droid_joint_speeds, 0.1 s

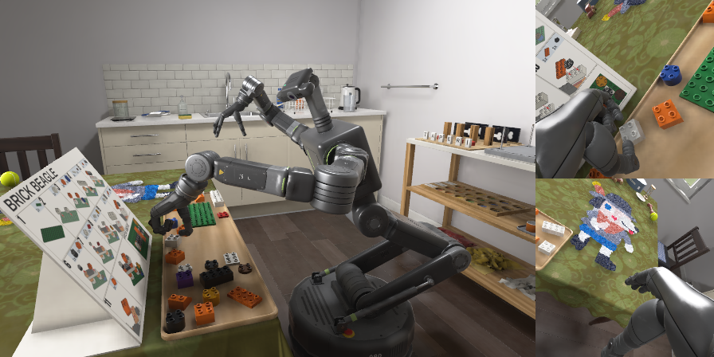R joints 146 62 -79 120 -87 98 -121, 474 -242 205, 0 0 -100, 100 0 0, 96, tips 15 -12 123, 21 106 124, 4 106 125, -13 107 122, -28 104 102. L joints 119 66 -89 88 88 -61 8, 650 372 27, 0 0 -100, -96 27 0, 20, tips 17 -22 106, 17 -71 108, 6 -44 74, -10 -41 66, -21 -39 60. Torso joints 66. Base. Camera 507 1195 403, -13 -96 -27, -99 14 -2

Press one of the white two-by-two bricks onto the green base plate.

[0.01, -0.01, 0.01, -0.03, 0.01, 0.02, -0.01, 0.00, 0.000, 0.000, 0.000, 0.000, 0.000, 0.000, 0.000, 0.000, 0.000, 0.000, 0.000, 0.000, 0.000, 0.000, 0.000, 0.00, 0.00, 0.00, 0.00, 0.00, 0.00, 0.00, 0.79, 0.000, 0.000, 0.000, 0.000, 0.000, 0.000, 0.000, 0.000, 0.000, 0.000, 0.000, 0.000, 0.000, 0.000, 0.000, 0.000, 0.000, 0.000, 0.00]
